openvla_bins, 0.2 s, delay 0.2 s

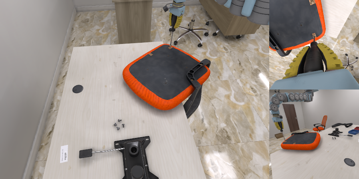R 260 -421 1104, 2 62 78, -61 -61 50, 18. Base. Camera 854, -2 -63 -78

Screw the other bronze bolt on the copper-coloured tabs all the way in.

127 128 128 129 179 192 12 128 128 128
